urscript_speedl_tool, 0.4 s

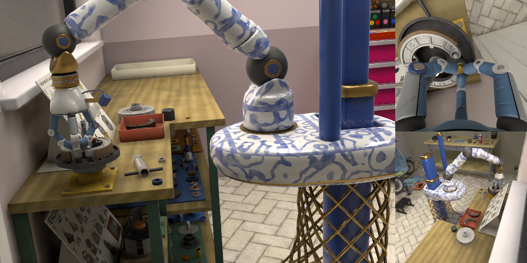R -310 317 1023, 0 100 1, -67 1 -74, 10, tips 0 -15 133, 10 6 133, -11 7 133. Camera 1225, -2 28 96, 100 7 0

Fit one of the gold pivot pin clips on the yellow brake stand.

speedl(in_tool([0.000, 0.001, -0.006, 0.00, 0.00, 0.17]), a=5)
rq_move(223)
set_thumb([0.000, -0.012, 0.002])
set_index([0.011, 0.005, 0.000])
set_middle([-0.011, 0.005, 0.000])
